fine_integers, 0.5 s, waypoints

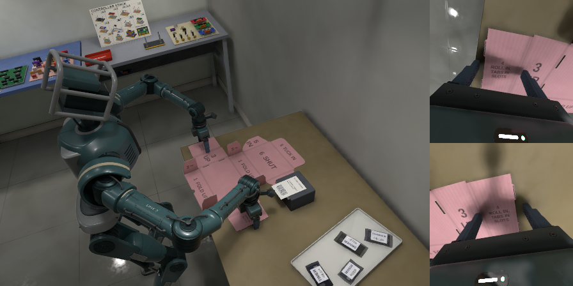R 500 -290 16, 0 7 -100, 11 -99 -7, 90. L 443 188 20, -1 -7 -100, 11 -99 7, 90. Base. Camera 274 -1013 1113, 14 73 -67, 95 -29 -12
50025,-28974,1588,-30667,-1707,-52,8963,44286,18760,1992,30702,1623,-185,9022,0,0,0

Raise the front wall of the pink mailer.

48956,-25413,3302,-31093,-1303,-57,8959,44854,17858,2986,31208,1244,-248,9022,0,0,0
